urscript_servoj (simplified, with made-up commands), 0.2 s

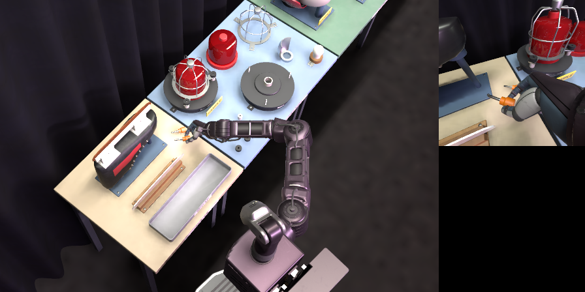R joints 78 57 -99 92 -124 34 -76, 593 -213 83, 19 62 -76, 82 -52 -22, 8, tips 14 25 104, 13 53 105, 6 38 53, -8 36 47, -18 35 43. Torso joints 634. Base. Camera -134 424 1922, 30 -34 -89, -69 -72 4
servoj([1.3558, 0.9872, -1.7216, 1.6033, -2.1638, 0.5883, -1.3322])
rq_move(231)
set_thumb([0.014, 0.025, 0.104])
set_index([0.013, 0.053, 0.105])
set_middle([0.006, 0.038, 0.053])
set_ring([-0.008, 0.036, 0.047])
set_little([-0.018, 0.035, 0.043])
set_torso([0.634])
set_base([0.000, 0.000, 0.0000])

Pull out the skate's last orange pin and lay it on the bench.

servoj([1.2864, 0.9815, -1.7364, 1.5431, -2.2854, 0.4795, -1.3975])
rq_move(255)
set_thumb([0.017, 0.055, 0.090])
set_index([0.019, 0.023, 0.089])
set_little([-0.018, 0.034, 0.044])
set_base([0.000, 0.000, -0.0004])
